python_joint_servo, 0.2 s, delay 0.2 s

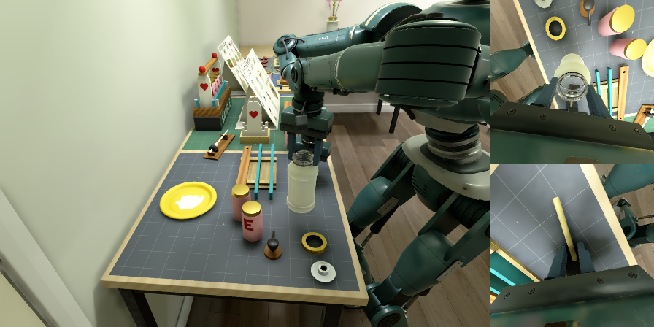R joints 80 43 -121 128 -121 67 42, 282 -158 766, 0 -1 -100, -79 61 -1, 22. L joints 105 14 -106 108 -80 74 -40, 365 -3 937, 0 0 -100, 76 -65 0, 54. Torso joints 378. Base. Camera 586 569 1316, -11 -83 -54, -99 16 -5
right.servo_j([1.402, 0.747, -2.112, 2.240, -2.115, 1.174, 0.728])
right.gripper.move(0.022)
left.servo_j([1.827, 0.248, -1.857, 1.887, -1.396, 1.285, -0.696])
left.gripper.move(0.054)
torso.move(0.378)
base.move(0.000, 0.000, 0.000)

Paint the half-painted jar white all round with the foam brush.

right.servo_j([1.402, 0.748, -2.111, 2.240, -2.115, 1.174, 0.727])
right.gripper.move(0.000)
left.servo_j([1.828, 0.248, -1.856, 1.887, -1.395, 1.286, -0.696])
left.gripper.move(0.044)
